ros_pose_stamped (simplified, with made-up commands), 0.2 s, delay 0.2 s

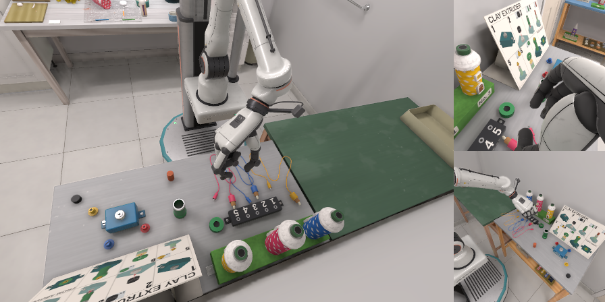R 622 -108 167, 42 5 -91, 11 -99 0, 23, tips 24 36 155, 24 98 156, 9 62 106, -14 57 94, -30 56 84. Base. Camera 860 -307 698, -50 30 -81, 34 93 13
pose: {position: {x: 0.6216, y: -0.1084, z: 0.1665}, orientation: {x: -0.975, y: -0.055, z: -0.215, w: 0.013}}
gripper: {position: 0.0225}
thumb: {thumb_x: 0.0239, thumb_y: 0.0359, thumb_z: 0.1546}
index: {index_x: 0.0239, index_y: 0.0976, index_z: 0.1565}
middle: {middle_x: 0.0086, middle_y: 0.0617, middle_z: 0.1058}
ring: {ring_x: -0.0141, ring_y: 0.0569, ring_z: 0.0939}
little: {little_x: -0.0305, little_y: 0.0556, little_z: 0.0841}
base: {forward: 0.0000, left: 0.0000, turn_left: 0.000}

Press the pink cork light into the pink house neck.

pose: {position: {x: 0.6221, y: -0.1088, z: 0.1275}, orientation: {x: -0.975, y: -0.055, z: -0.215, w: 0.013}}
gripper: {position: 0.0223}
thumb: {thumb_x: 0.0234, thumb_y: 0.0362, thumb_z: 0.1551}
index: {index_x: 0.0236, index_y: 0.0969, index_z: 0.1568}
middle: {middle_x: 0.0086, middle_y: 0.0618, middle_z: 0.1063}
ring: {ring_x: -0.0142, ring_y: 0.0567, ring_z: 0.0944}
little: {little_x: -0.0301, little_y: 0.0556, little_z: 0.0841}
